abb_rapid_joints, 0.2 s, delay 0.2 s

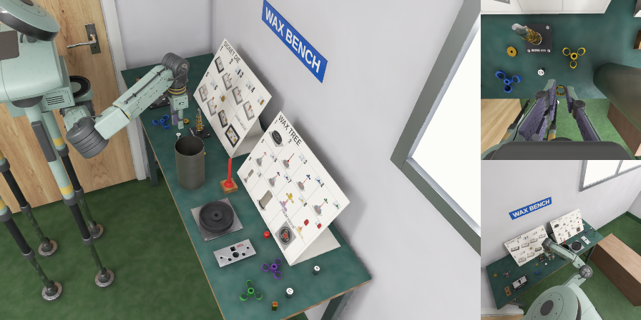R joints 92 111 -65 113 120 -103 28, 561 -188 147, 0 0 -100, 2 -100 0, 18. Torso joints 571. Base. Camera 288 -1300 1163, 30 62 -73, 92 -38 5
MoveAbsJ [92.5,111.5,-64.6,113.4,120.3,-103.0,27.9], vmax, fine, tool0;
g_MoveTo 17.5;
Set_torso [571.0];
Set_base [0.0,0.0,0.0];

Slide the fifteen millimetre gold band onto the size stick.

MoveAbsJ [76.9,113.5,-67.8,103.4,118.6,-104.1,33.4], vmax, fine, tool0;
g_MoveTo 0.0;
Set_torso [571.8];
Set_base [0.0,-0.2,0.0];
